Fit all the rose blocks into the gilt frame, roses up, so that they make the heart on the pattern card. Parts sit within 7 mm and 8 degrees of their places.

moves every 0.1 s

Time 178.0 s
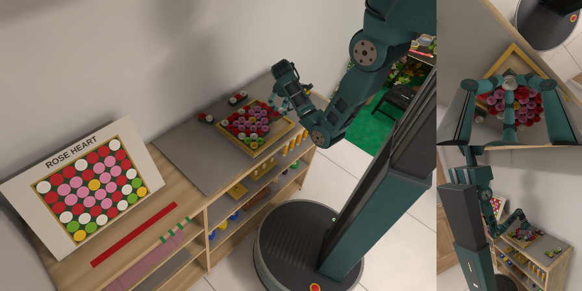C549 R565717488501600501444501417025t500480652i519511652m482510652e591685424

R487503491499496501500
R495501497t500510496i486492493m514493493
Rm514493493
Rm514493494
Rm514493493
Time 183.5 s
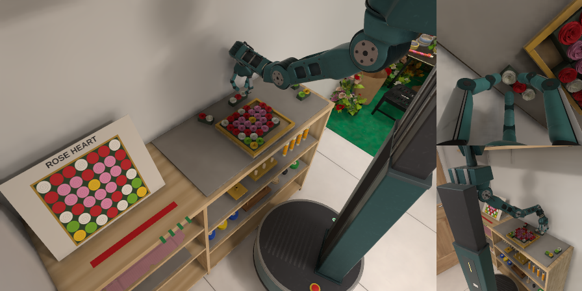C549 R529727535500600500449500414036t500474653i523513653m477513652e558656468

R500514500
R500509500
R500504500
hold
hold
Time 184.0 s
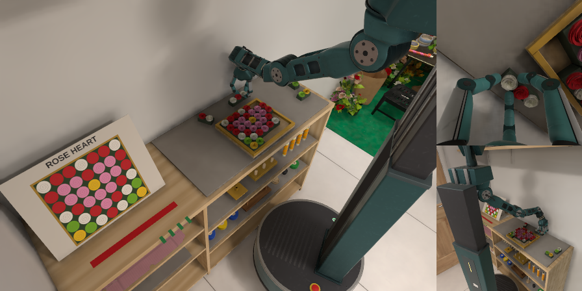C549 R529732535500600500449500414035t500474653i523513653m478513652e557655469

Rt500504500i497498500m502499501
Rt500506500i495497500m504498501
Rt500506500m504498500
Rt500501500i499500500m505497500
Rm505497499
Rt500503499i497498499m501499500
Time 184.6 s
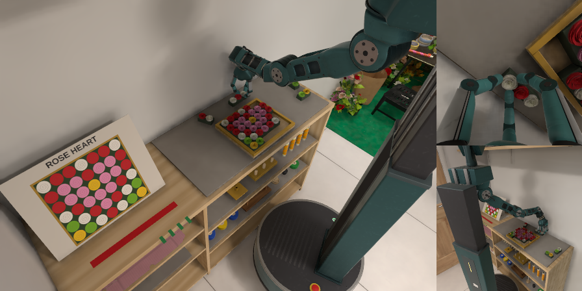C549 R529731535500600500449500414029t500477653i521512653m482511653e557655469

Rt500510496i489494495m508496496
Rt500516493i481489491m515492492
Rt500519491i477487487m520488488
R500502500
hold
R500497500
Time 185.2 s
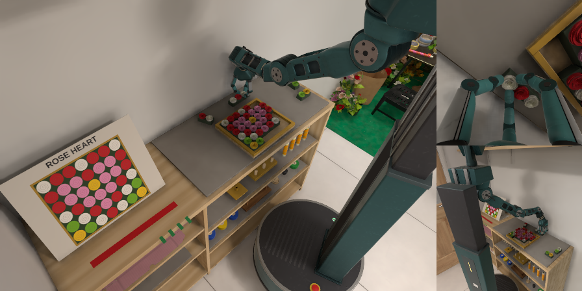C549 R529732535500600500449500414025t500480652i519511652m483510652e557654469

R500491500
R499481501
R500474499
R503472494
R506473487
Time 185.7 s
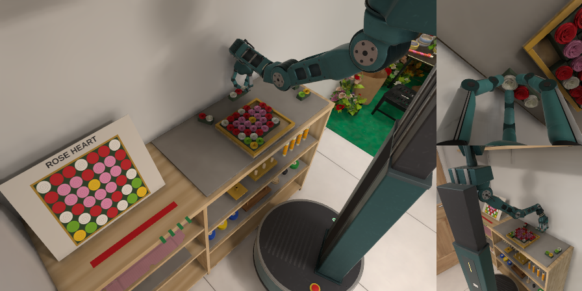C549 R529722534500600500449500414025t500480652i519511652m483510652e559659466

R513479474500501500500
R520485462
R526492451
R529495445499501500500
R531498441
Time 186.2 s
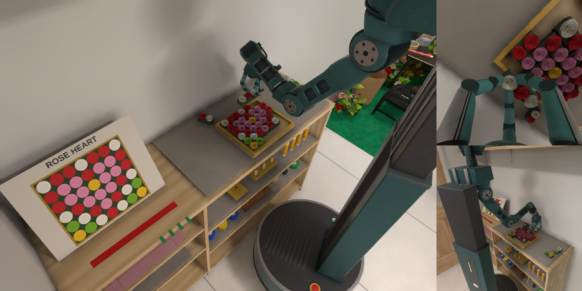C549 R540715514499600501447501415025t500480652i519511652m483510652e571675448

R531501441
R530504441
R530506443
R528507448
R524508455
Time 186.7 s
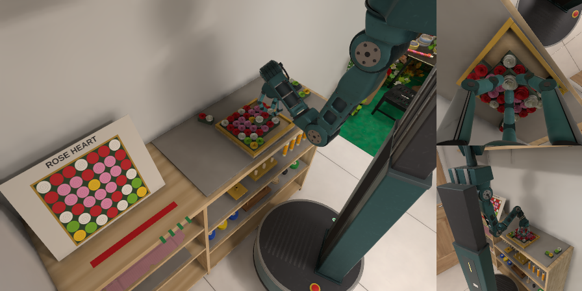C549 R556716484499600501447500415025t500480652i519511652m483510652e588685425

R516506468
R510504481
R504502491
hold
hold
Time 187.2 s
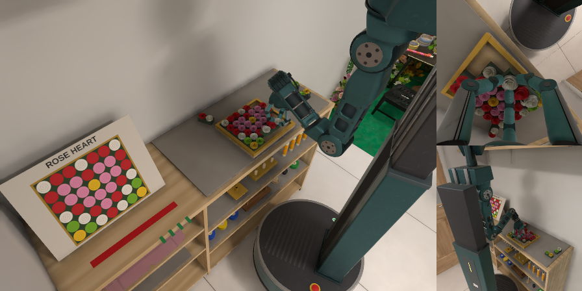C549 R561718474500600500447500415025t500480652i519511652m483510652e596685417

hold
hold
R502503500
R503506500
R503510500
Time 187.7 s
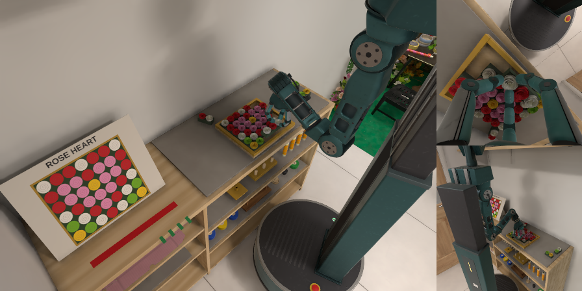C549 R561720474500600500447500415025t500480652i519511652m483510652e596685416

R501511500
R498511500
R496510500
R497510500
R499510500
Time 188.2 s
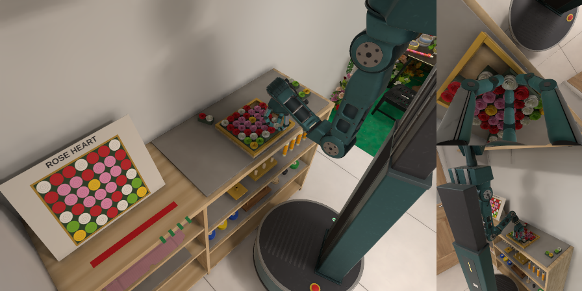C549 R560725474500600500447500415025t500480652i519511652m483510652e597685416

R500510500
R500509500i478486487m519490489
R500506500
R500503500i478486487m519490489
R500501500i479486488m519490490
hold
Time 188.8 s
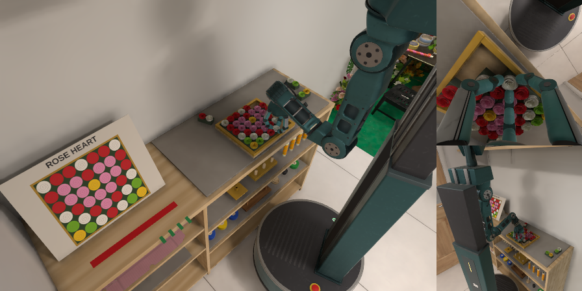C549 R560729474500600500447500415025t500480652i519511653m483510652e598685415

R500501500
Ri478486487m519490489
Rt500513495i483489492m515493493
R500500500t500504499i494496498m505497498
R500499500t500499500i501500500m499500500
R500499500t500499500
Rt500498499i501501499m499501499
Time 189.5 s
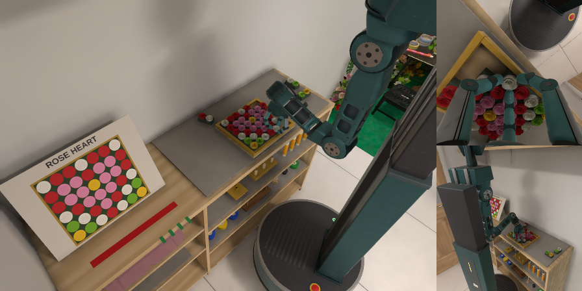C549 R561728474500600500447500415029t500478653i521512653m481511652e598685415

Rt500498499i502501499m498501499
R500499500t500497500i503502500m497502500
R500493500m497502500
R500487501i501500500
R502484505500501500500t500499500
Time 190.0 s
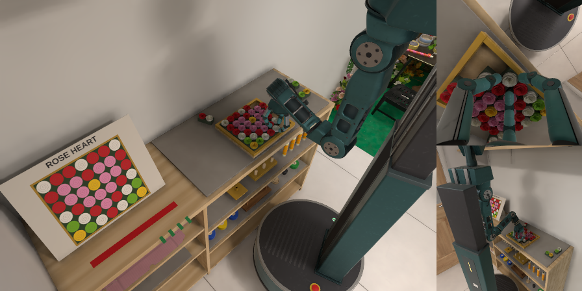C549 R561725475500600500447500415035t500475653i524514653m478513652e597685415

R506483512500503500500t500499500m500500501
R511486525500505500500m500500501
R515490536500506499500
R519495546500506499500
R522497552500506500500
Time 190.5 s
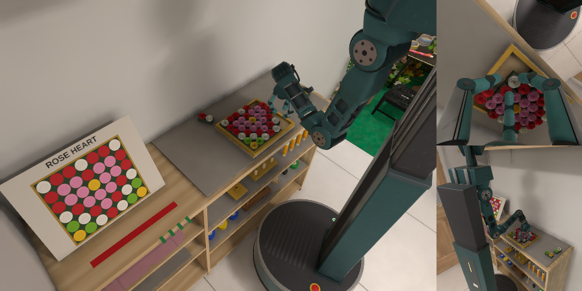C549 R568720492500600500439500420036t500474653i523514652m478513653e591685424

R524498555500505500500
R524498556501504499500
R524499556501503499500
R524500555
R523501555
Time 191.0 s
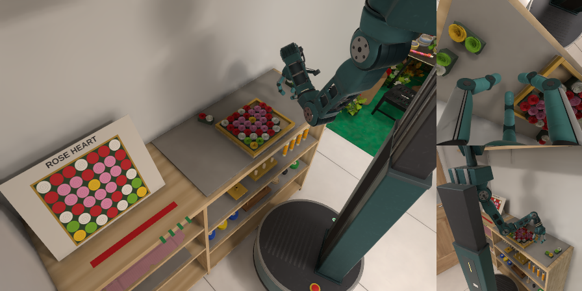C549 R581719521500600499435499424036t500474653i523514652m478513653e587680445

R523502556
R523503556501499500500
R523504554501498500500
R521504549502497500500
R517503540
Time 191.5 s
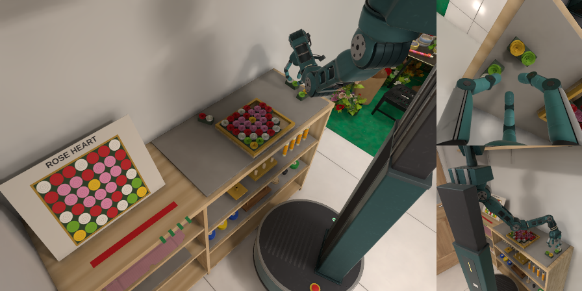C549 R591721546500600499437499423036t500474653i523514652m478513653e589668468

R511502528501498500500
R505501517
R502501507
hold
R499500500
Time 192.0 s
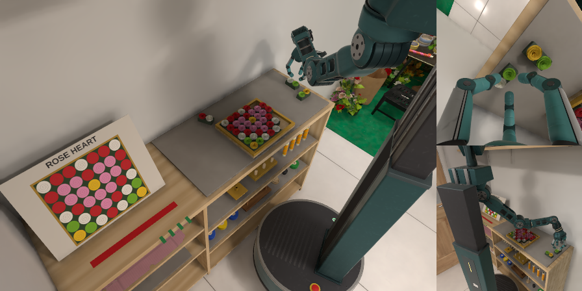C549 R595721554500600500438500421036t500474653i523514652m478513653e591661475

R499500500
hold
hold
R499509500500498500500
R499518500500497500500
R499522500
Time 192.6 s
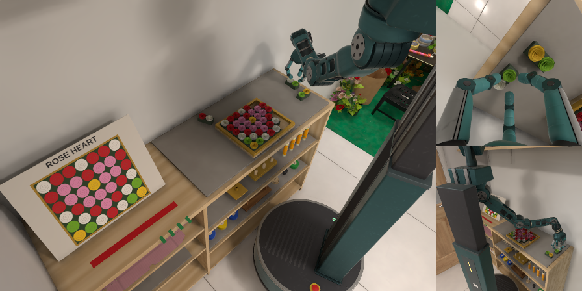C549 R595725554500600500440500420036t500474653i523514652m478513653e591661475

R499520500501499500500
R500515500
R500509500
hold
R500501500
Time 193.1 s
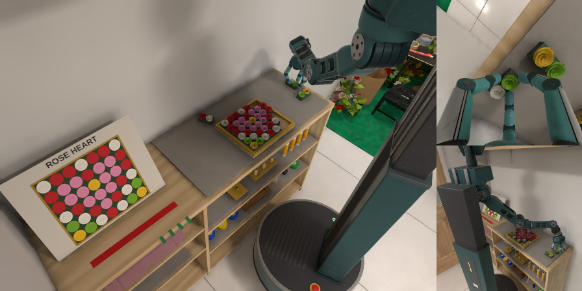C549 R594731555500600500441500420036t500474653i523514652m478513652e590661476

Rm499500500
hold
Rt500503500i498499500m502499500
Rt500506500i496498500m504498500
Ri496498500
Rt500506500i496497500m504498500
Rt500500499i500500499m504498500
Rt500500499i500500499m504498500
Rt500505498i495497498m503498499
